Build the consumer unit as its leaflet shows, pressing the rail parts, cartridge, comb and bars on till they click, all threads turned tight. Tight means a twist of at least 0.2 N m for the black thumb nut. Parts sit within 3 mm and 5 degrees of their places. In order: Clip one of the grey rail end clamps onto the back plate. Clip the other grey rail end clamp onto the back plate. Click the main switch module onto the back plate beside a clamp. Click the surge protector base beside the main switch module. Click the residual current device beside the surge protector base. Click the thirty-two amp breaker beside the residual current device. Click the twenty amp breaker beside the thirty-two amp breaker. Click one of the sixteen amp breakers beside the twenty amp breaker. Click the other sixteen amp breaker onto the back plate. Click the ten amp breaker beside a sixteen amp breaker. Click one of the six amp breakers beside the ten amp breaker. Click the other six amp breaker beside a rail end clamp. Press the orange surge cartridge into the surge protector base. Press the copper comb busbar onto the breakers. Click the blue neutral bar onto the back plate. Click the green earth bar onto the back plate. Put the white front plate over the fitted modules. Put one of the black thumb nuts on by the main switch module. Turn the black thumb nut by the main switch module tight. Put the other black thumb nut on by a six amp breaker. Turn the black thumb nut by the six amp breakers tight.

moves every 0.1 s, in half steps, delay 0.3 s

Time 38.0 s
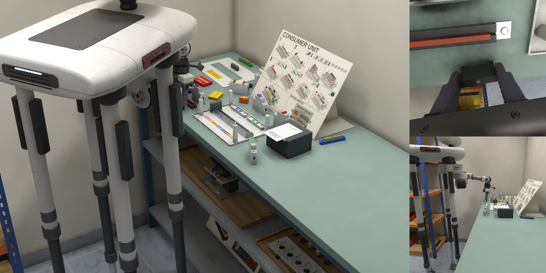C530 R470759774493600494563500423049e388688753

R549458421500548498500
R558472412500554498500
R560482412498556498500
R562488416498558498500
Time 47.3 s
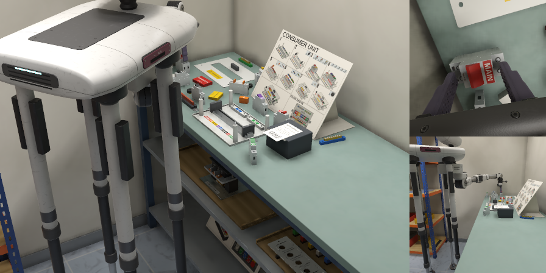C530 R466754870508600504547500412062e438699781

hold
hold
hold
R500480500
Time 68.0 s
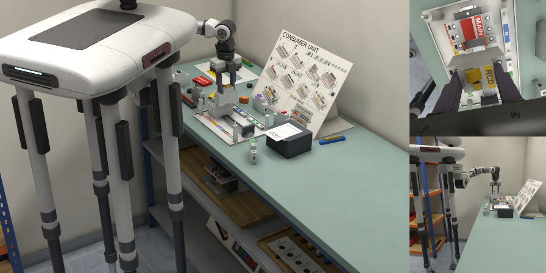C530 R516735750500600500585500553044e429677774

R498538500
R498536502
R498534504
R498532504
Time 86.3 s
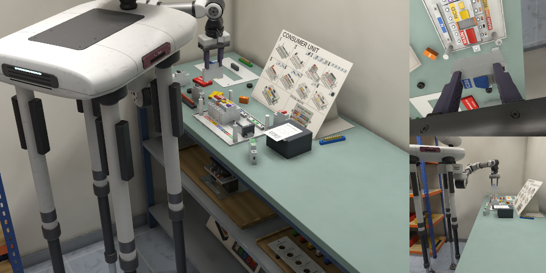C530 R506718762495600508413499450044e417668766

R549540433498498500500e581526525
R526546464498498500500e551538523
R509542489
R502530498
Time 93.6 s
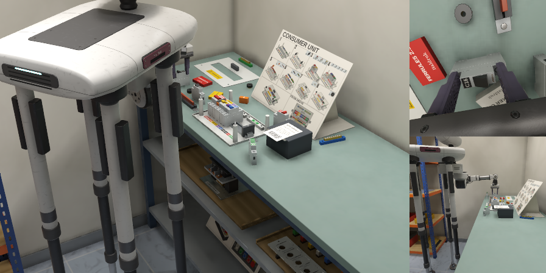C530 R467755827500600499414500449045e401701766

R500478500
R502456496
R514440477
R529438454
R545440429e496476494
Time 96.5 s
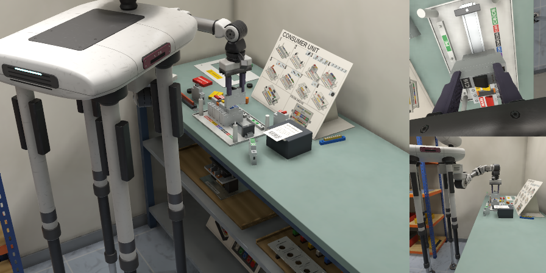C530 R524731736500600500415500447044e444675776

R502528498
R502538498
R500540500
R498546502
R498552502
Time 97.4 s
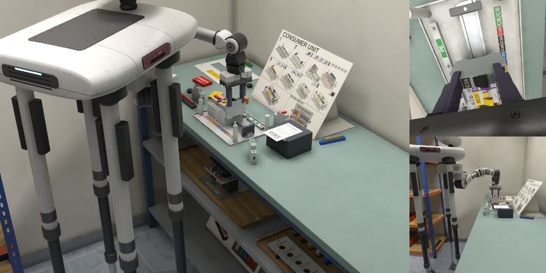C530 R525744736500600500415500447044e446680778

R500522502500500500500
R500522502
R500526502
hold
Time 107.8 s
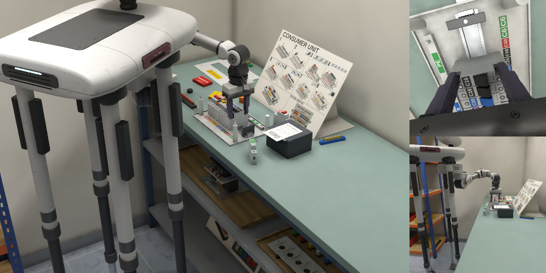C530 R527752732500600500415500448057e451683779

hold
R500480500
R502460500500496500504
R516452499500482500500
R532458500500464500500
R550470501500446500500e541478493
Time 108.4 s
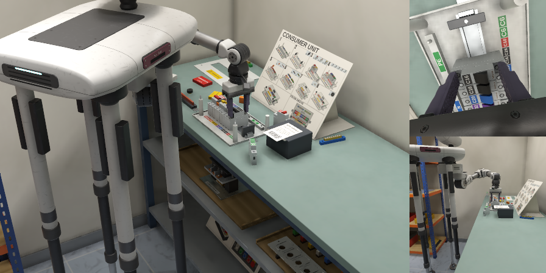C530 R527749732500600500415500447057e451682779

R558480502500434500500e554504500
R560488502500430500500e556508500
R560490502500428498500
R558490502500428498500e547484487
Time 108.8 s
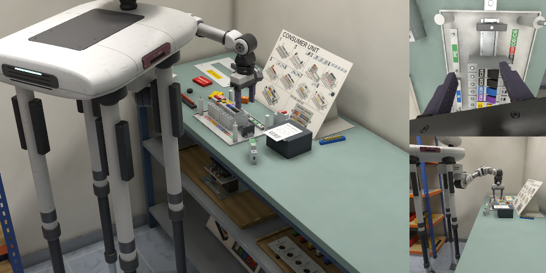C530 R535742733500600500435500424061e455676777

R556490502500428500500e551508493
R556492502500428500500e553512493
R558494502500428500500
R558494502500428498500
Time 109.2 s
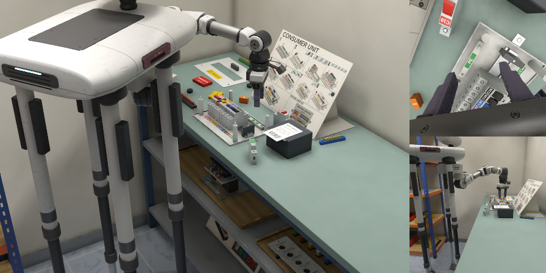C530 R547739733500600500482500402061e466676776

R560496502500430498500e549500485
R558500502500438500500e551522491
R552510501500448500500e545522491
R532522502500468500500
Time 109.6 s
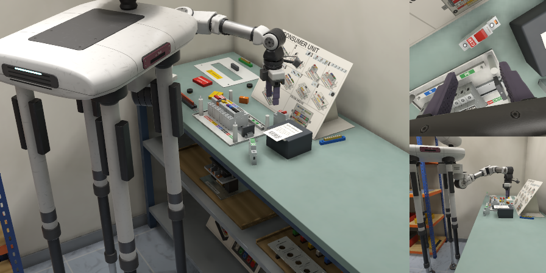C530 R559738734500600500534500406061e477676773

R512530501500486498500
R502528500500496498500
R500518500
R502508500500500500500
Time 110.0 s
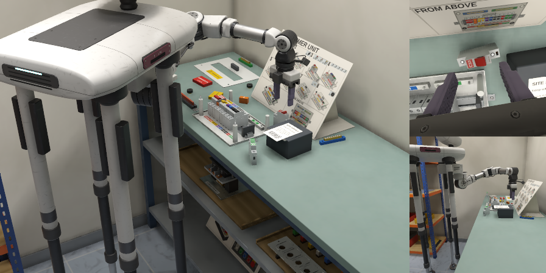C530 R568741734500600500562500421061e486679771

hold
hold
hold
R500520500
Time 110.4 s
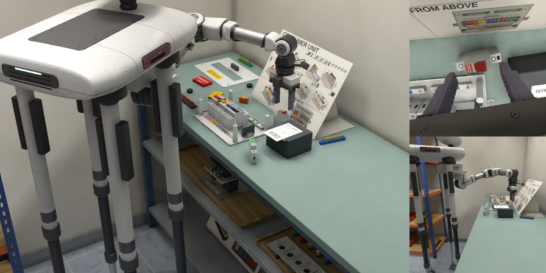C530 R568744734500600500563500422061e487681772

R500540500500498500500
R500548502
R500540502500500500474
R500528500
R500514498
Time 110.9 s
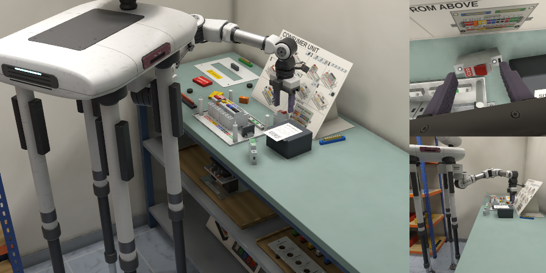C530 R568749734500600500563500422061e487683772

hold
hold
hold
hold
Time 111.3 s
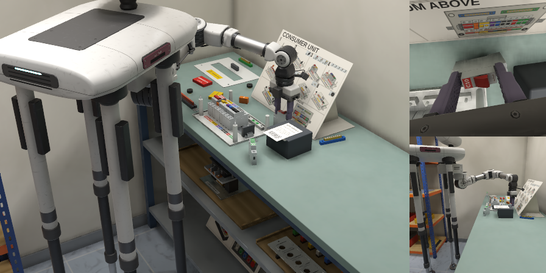C530 R569755734500600499563499422045e488686773

hold
R500480500
R498456500500502500500
R492434499502516500500
R484426495500534500500
R468426492500554500500
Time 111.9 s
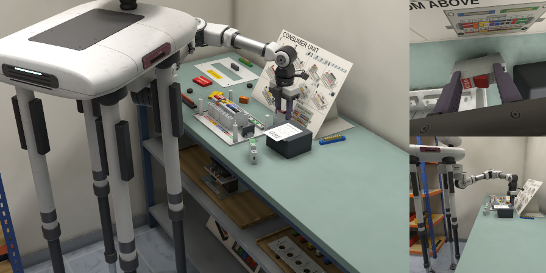C530 R568754734500600499563499422044e487685773

R455430489500566500500
R447436488500572500500
R445444486500574502500
R443450486500574502500
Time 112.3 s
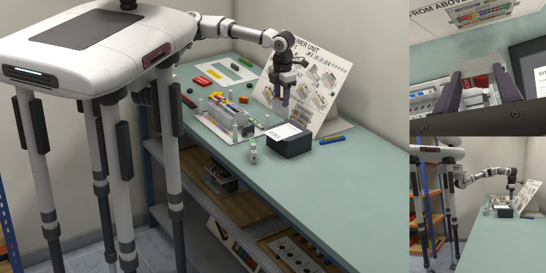C530 R565739733500600500543500410044e484679772

R441452488500574500500
R435458488500574500500
R431464489500574502500e463518514
R426478493500574502500e455522515
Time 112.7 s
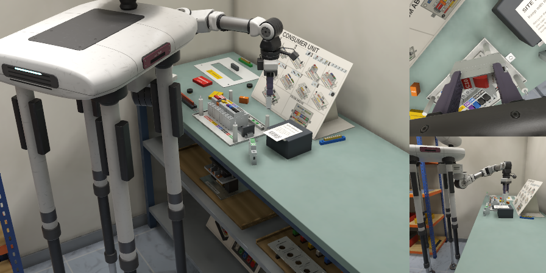C530 R553726730500600500491500400044e475677774

R424496497500572500500e437506510
R436522500500564500500e445514508
R458544499500552502500
R482552501500530502500
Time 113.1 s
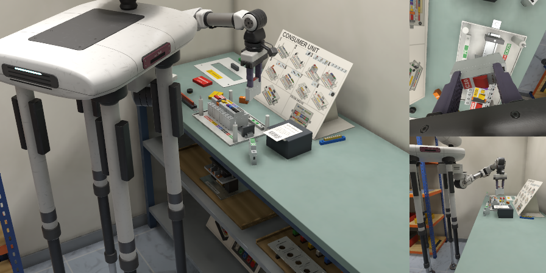C530 R539719728500600500441500419044e466680777

R494546502500512500500
R500530500
R500518500
hold
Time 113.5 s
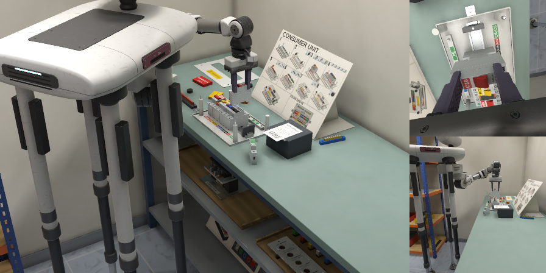C530 R529726728500600500415500447044e458685780

R500502500
hold
hold
R502514496
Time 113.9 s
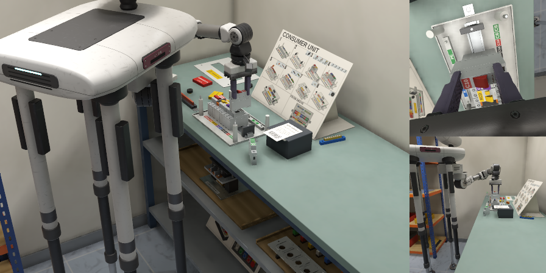C530 R529731728500600500415500448044e457688780

R504528496500498500500
R504536498
R500540500
R498548500
R498552502
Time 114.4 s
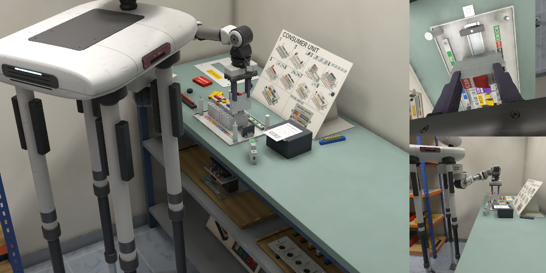C530 R529734728500600500415500447044e458689781

R498554504
R500552502
R500540502
R500528500
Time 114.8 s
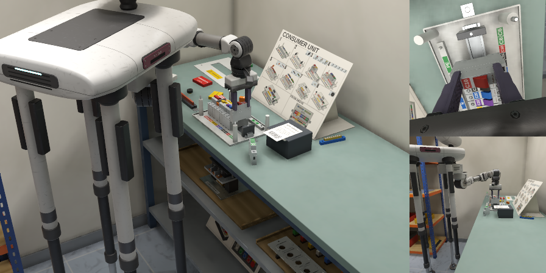C530 R529744728500600500415500447044e457693781

R500522500
R500524502
R500528502
hold
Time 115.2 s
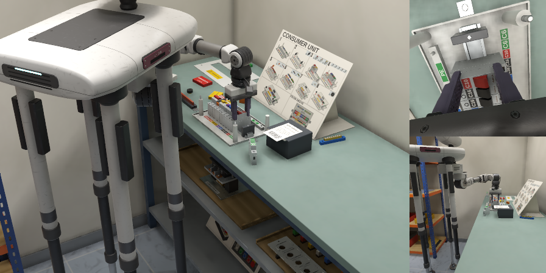C530 R529752728500600500415500447044e457698782

R500512502
R500498502
R500494502
hold
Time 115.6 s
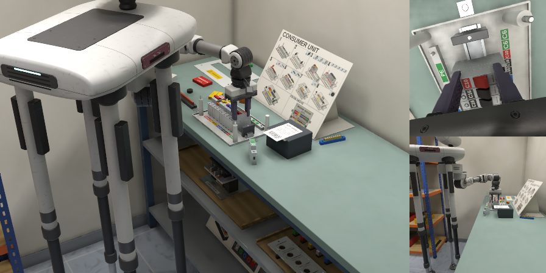C530 R529752728500600500415500447044e457698782

hold
R500496502500500500513
R500498502
hold
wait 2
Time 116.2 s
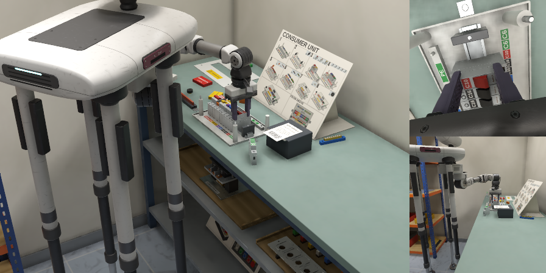C530 R529752728500600500415500447044e457697782

R500500500
hold
hold
R500478500
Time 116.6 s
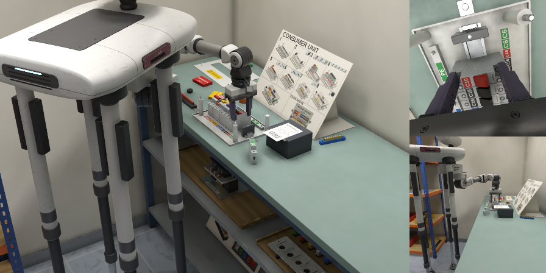C530 R529752728500600500415500447057e457697782

R500458496500504500504
R503454482500520500500
R506462464500538500500
R509472451500556500500
R510482441500570500500
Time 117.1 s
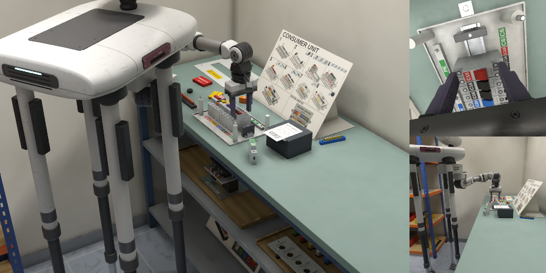C530 R529747728500600500414500449057e457695782

R510488439500574500500e567512490
R510492441500576500500
R512492443500576500500
R510494445500576500500
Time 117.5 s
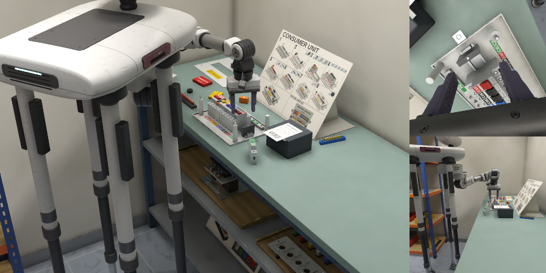C530 R531741717500600500400500491061e466693780

R510494445500574500500
R510494445500574500500e552474477
R510494445500576500500e552470473
R510494443500576500500e558488472
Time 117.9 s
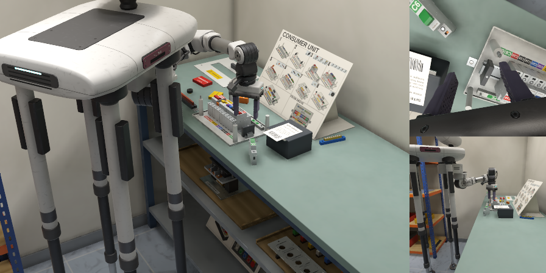C530 R533740705500600500411500545061e480695777

R512496439500574500500
R512498439500572500500
R510502443500566500500
R509508449498556500500
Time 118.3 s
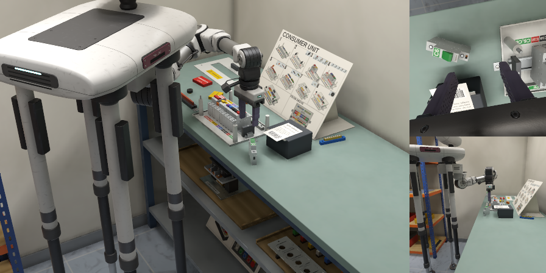C530 R536738693500600500448500585061e492692772

R506522468498534500500
R503532488500514500500
R500528498
R500518500
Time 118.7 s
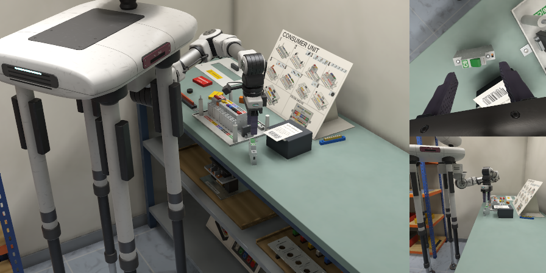C530 R538739681500600500490500600061e505694765

R500508500
R500502500500500500500
hold
hold
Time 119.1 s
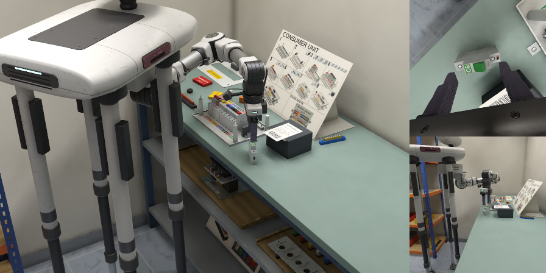C530 R538745680500600500493500600061e506697764

R498520500500498500500
R498538498500496500500
R498544500500496500500
R500538500500498500474
R500526500
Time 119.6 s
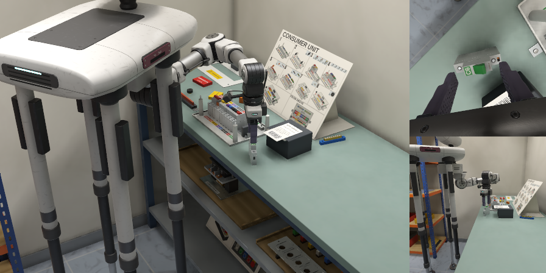C530 R538747680500600500492500600061e506697764

R500514500
hold
hold
hold
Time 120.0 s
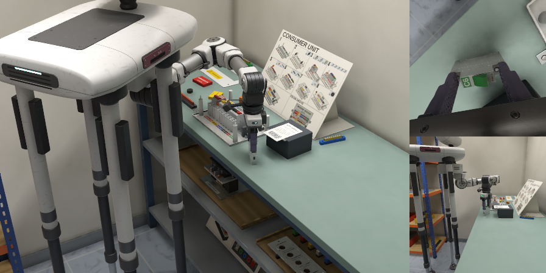C530 R538754680500600500491500600051e506701764

hold
R500480500
R498456502500498500500
R493440508500482500500
R489436517500464500500
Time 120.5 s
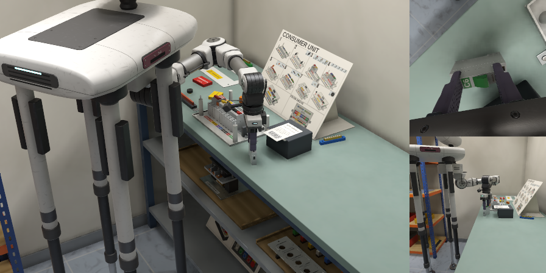C530 R538754680500600500491500600044e506701764

R482436529500444500500
R475440538500432500500
R473444542500426500500
R475448542500426500500
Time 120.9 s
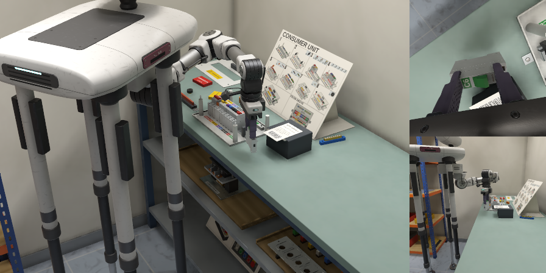C530 R536742683500600500473500596044e504695765

R481454545500424500500
R485460549500424500500
R488468553500424500500
R492474558500424500500
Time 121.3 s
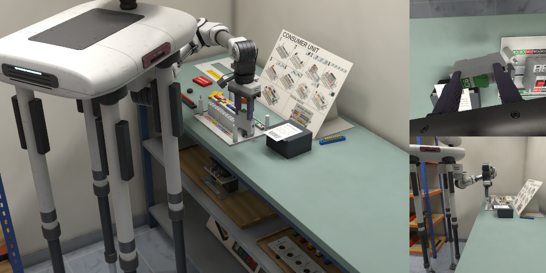C530 R531730692501600500427500569044e492685771

R500480564500424500500
R506488567500426502500
R509496571500426500500
R511502573500426500500e443492506
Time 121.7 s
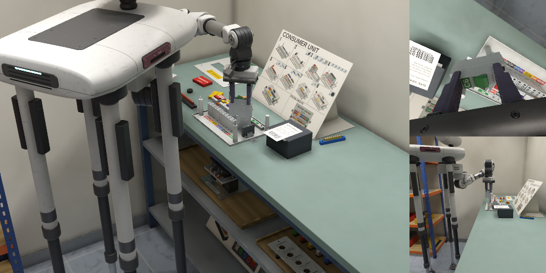C530 R529724704501600500402500519044e477678774

R512510567500434500500
R510518557500448500500
R508528535500468500500
R503536512
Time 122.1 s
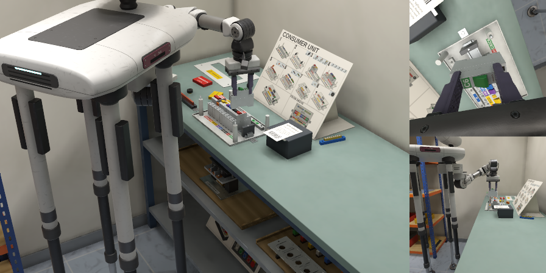C530 R530723719500600500406500465044e463675776

R500530500
R500518500
hold
hold
